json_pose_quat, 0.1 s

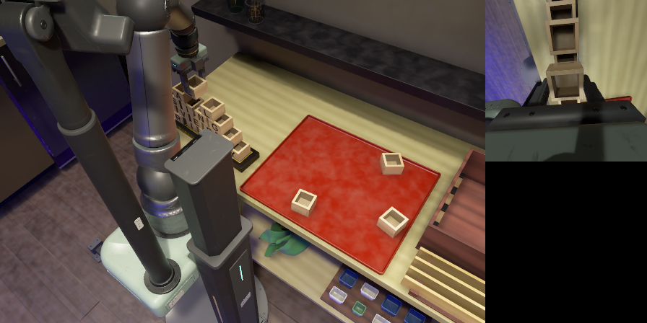R 270 -351 1016, 0 0 -100, -8 -100 0, 56. Base. Camera -509 296 1795, 44 -47 -76, -78 -62 -7
{"arm": {"position": [0.270, -0.351, 1.016], "rotation": [0.000, 0.999, -0.042, 0.001], "gripper": 0.056}, "base": [0.000, 0.000, 0.000]}

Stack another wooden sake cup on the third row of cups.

{"arm": {"position": [0.270, -0.352, 1.009], "rotation": [0.000, 0.999, -0.043, 0.001], "gripper": 0.046}}
